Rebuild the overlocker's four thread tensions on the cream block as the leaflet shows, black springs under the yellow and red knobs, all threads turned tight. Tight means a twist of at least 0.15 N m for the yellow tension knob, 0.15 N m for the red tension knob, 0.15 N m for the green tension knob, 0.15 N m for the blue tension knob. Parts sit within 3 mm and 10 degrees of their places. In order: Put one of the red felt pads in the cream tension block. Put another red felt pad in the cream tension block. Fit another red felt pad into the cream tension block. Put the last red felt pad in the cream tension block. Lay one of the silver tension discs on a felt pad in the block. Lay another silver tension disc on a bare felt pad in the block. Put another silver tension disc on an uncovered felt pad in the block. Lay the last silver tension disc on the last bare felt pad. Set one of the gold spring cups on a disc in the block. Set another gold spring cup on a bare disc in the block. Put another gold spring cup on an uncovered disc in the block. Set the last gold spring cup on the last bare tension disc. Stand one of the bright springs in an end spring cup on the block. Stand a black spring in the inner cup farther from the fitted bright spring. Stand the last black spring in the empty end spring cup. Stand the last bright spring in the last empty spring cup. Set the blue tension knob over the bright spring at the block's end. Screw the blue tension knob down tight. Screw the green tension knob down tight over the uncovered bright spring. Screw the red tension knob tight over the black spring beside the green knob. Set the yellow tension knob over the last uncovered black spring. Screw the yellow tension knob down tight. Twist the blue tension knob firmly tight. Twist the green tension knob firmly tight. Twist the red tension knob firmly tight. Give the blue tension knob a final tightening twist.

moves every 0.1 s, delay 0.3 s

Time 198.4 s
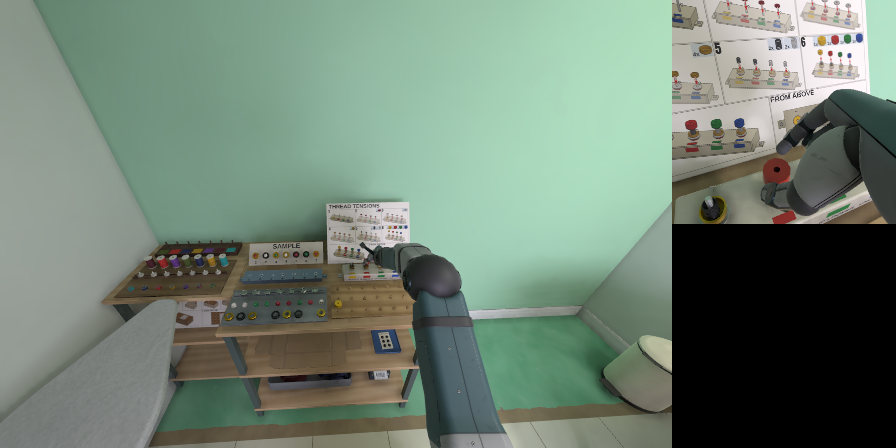C532 R533667443453581535560500580028t512517624i516578625m506544567e544580325

R493492493494490491500m500500503
R488497487495489491500
R486500484496488491500m500500501
R486501483496488491500
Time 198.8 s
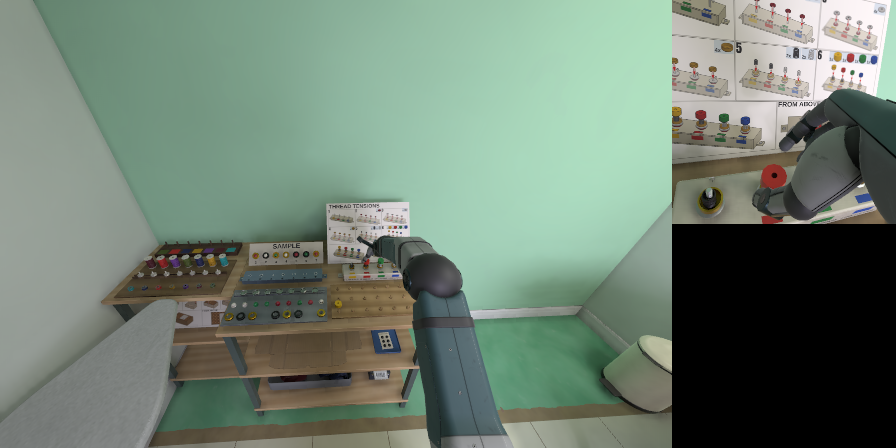C532 R531663441461590521548500588029t515516624i515578625m506543573e543578324

R485503482497488492500
R483506481497488492500
R483508481497487492500
R484508481498487492500
